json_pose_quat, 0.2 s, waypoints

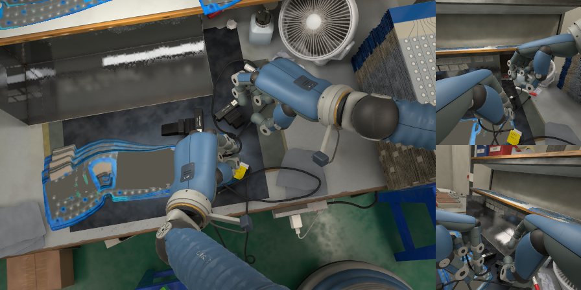R 775 368 177, 4 40 -92, 87 44 23, 11, tips 30 49 176, 32 101 178, 11 70 120, -19 65 106. L 687 424 136, 17 -49 -85, -98 -12 -13, 0, tips 27 -60 200, 30 -86 201, 11 -72 101, -19 -69 90. Camera 495 495 1066, 23 -4 -97, -18 -98 0
{"right": {"position": [0.775, 0.368, 0.177], "rotation": [0.086, -0.496, -0.844, -0.185], "gripper": 0.011, "thumb": [0.030, 0.049, 0.176], "index": [0.032, 0.101, 0.178], "middle": [0.011, 0.070, 0.120], "ring": [-0.019, 0.065, 0.106]}, "left": {"position": [0.687, 0.424, 0.136], "rotation": [0.126, 0.708, -0.653, 0.238], "gripper": 0.000, "thumb": [0.027, -0.060, 0.200], "index": [0.030, -0.086, 0.201], "middle": [0.011, -0.072, 0.101], "ring": [-0.019, -0.069, 0.090]}}

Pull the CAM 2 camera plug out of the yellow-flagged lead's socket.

{"right": {"position": [0.775, 0.382, 0.153], "rotation": [0.095, -0.472, -0.855, -0.194], "thumb": [0.030, 0.050, 0.176], "index": [0.032, 0.102, 0.178]}, "left": {"position": [0.683, 0.460, 0.125], "rotation": [0.125, 0.708, -0.652, 0.240], "thumb": [0.028, -0.081, 0.193], "index": [0.034, -0.065, 0.194], "middle": [0.011, -0.071, 0.101], "ring": [-0.018, -0.069, 0.090]}}
